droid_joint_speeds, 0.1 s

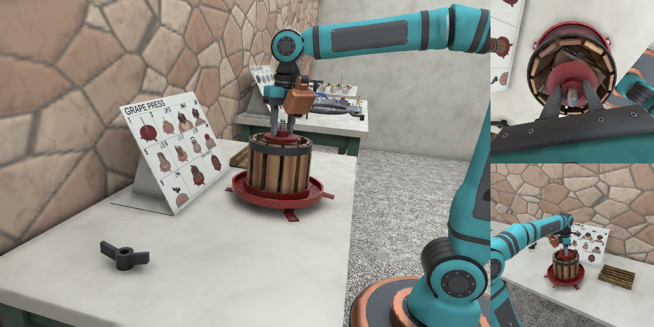R joints 5 -9 109 0 81 -130, 558 -45 205, 0 0 -100, -83 -56 0, 40. Base. Camera 465 961 418, 18 -94 -30, -98 -20 5

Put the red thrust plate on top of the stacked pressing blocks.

[0.00, 0.00, -0.02, 0.00, 0.02, 0.00, 0.73, 0.000, 0.000, 0.00]
